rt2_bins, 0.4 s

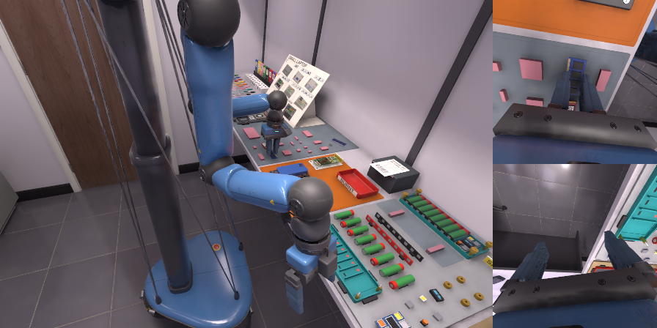R 240 -532 88, 12 -23 -97, 89 46 0, 94. L 341 84 26, 0 0 -100, -100 -9 0, 20. Base. Camera 33 -763 602, 18 79 -59, 98 -21 3

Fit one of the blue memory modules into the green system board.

0 128 128 128 128 128 128 0 128 128 126 128 128 128 219 128 128 128
